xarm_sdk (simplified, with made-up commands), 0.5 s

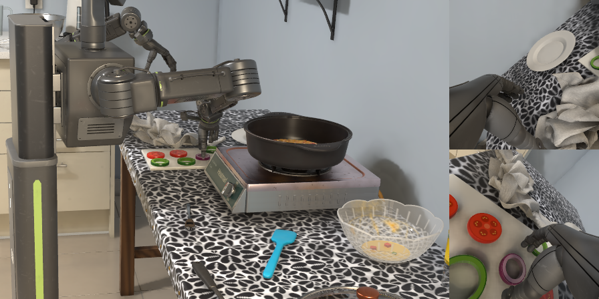R 424 150 37, 0 0 -100, 32 95 0, 66, tips 13 0 104, 20 79 106, 5 79 105, -9 34 55, -18 33 50. L 364 437 225, 0 0 -100, -100 0 0, 81, tips 13 10 103, 18 -89 104, 3 -90 105, -11 -90 102, -24 -88 86. Base. Camera -325 -1831 682, 37 88 -29, 93 -37 5
right.set_servo_cartesian([424.1, 150.4, 36.9, 179.8, -0.1, 161.6])
right.set_gripper_position(701)
right.move_thumb(12.6, -0.1, 104.2)
right.move_index(19.7, 78.7, 105.7)
right.move_middle(5.2, 79.2, 105.4)
right.move_ring(-8.5, 34.1, 55.4)
right.move_little(-18.0, 32.8, 50.2)
left.set_servo_cartesian([364.1, 437.0, 224.8, 179.9, -0.2, -90.0])
left.set_gripper_position(850)
left.move_thumb(12.6, 10.4, 103.3)
left.move_index(17.7, -89.1, 104.2)
left.move_middle(3.4, -89.6, 105.2)
left.move_ring(-10.5, -90.1, 102.1)
left.move_little(-23.6, -87.9, 85.7)
base.move(0.0, 0.0, 0.0)

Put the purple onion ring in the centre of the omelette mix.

right.set_servo_cartesian([423.3, 150.8, 22.0, 180.4, 0.3, 161.6])
right.set_gripper_position(355)
right.move_thumb(12.6, 18.6, 104.3)
right.move_index(19.7, 63.0, 105.8)
right.move_middle(5.2, 60.4, 105.4)
right.move_ring(-8.6, 34.5, 55.4)
right.move_little(-17.3, 32.8, 50.3)
left.set_servo_cartesian([364.2, 436.9, 224.8, 179.9, -0.1, -90.0])
base.move(-0.2, 0.0, 0.0)
